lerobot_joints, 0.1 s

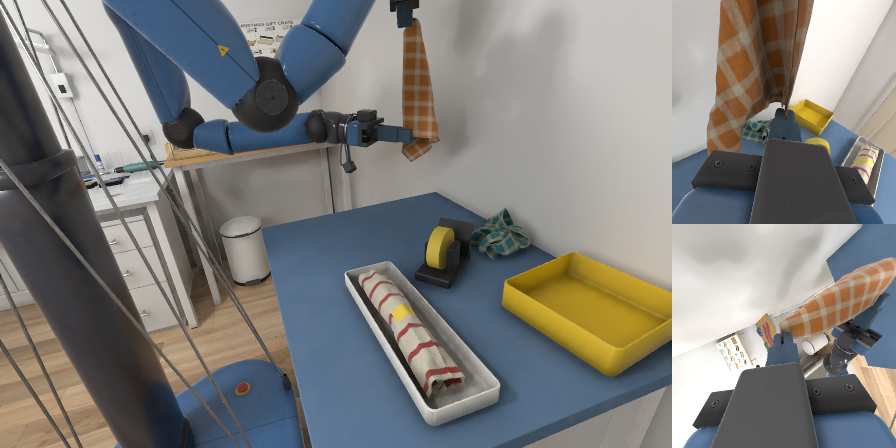R joints -9 31 110 44 -100 58, 598 20 467, 35 74 -57, -23 -52 -82, 2. L joints -10 0 91 79 -34 -80, 592 -1 246, 72 -69 -9, -69 -73 1, 2. Torso joints 776. Base. Camera 275 -688 397, 18 89 -42, 97 -24 -10
{"right_j1.pos": -9.0, "right_j2.pos": 31.4, "right_j3.pos": 110.3, "right_j4.pos": 43.5, "right_j5.pos": -99.5, "right_j6.pos": 58.0, "right_grip.pos": 2, "left_j1.pos": -10.3, "left_j2.pos": 0.1, "left_j3.pos": 91.0, "left_j4.pos": 78.9, "left_j5.pos": -33.8, "left_j6.pos": -79.8, "left_grip.pos": 2, "t1.pos": 775.6, "forward.pos": 0.0, "left.pos": 0.0, "turn_left.pos": 0.0}

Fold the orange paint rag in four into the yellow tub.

{"right_j1.pos": -9.0, "right_j2.pos": 31.4, "right_j3.pos": 110.2, "right_j4.pos": 43.5, "right_j5.pos": -99.5, "right_j6.pos": 58.1, "right_grip.pos": 0, "left_j1.pos": -10.3, "left_j2.pos": 0.1, "left_j3.pos": 91.0, "left_j4.pos": 78.9, "left_j5.pos": -33.8, "left_j6.pos": -79.8, "left_grip.pos": 0, "t1.pos": 775.6, "forward.pos": 0.0, "left.pos": 0.0, "turn_left.pos": 0.0}
